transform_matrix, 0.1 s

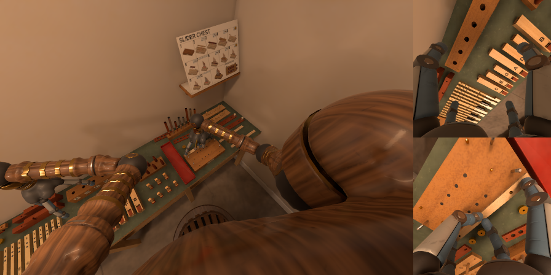R 598 -204 825, 0 0 -100, 98 22 0, 2, tips 0 -10 177, 116 0 177, 0 11 177, -116 0 177. L 536 542 980, 0 0 -100, 0 -100 0, 195, tips 0 110 179, 110 0 179, 0 -110 179, -110 0 179. Base. Head -25 56. Camera 101 -30 1715, 50 -24 -83, -42 -91 0
right matrix: -0.220 0.976 0.003 0.598 0.976 0.220 -0.003 -0.204 -0.003 0.002 -1.000 0.825; gripper: 0.002; thumb: 0.000 -0.010 0.177; index: 0.116 0.000 0.177; middle: 0.000 0.011 0.177; ring: -0.116 0.000 0.177
left matrix: 1.000 0.000 -0.002 0.536 0.000 -1.000 0.000 0.542 -0.002 0.000 -1.000 0.980; gripper: 0.195; thumb: 0.000 0.110 0.179; index: 0.110 0.000 0.179; middle: 0.000 -0.110 0.179; ring: -0.110 0.000 0.179
base: 0.000 0.000 0.000
head: -0.438 0.980

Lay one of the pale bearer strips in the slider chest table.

right matrix: -0.219 0.976 0.002 0.598 0.976 0.219 -0.003 -0.204 -0.003 0.001 -1.000 0.826; gripper: 0.000; thumb: 0.000 -0.013 0.177; index: 0.135 0.000 0.166; middle: 0.000 0.012 0.176; ring: -0.135 0.000 0.166
left matrix: 1.000 0.000 -0.002 0.536 0.000 -1.000 0.001 0.542 -0.002 -0.001 -1.000 0.980
head: -0.435 0.980
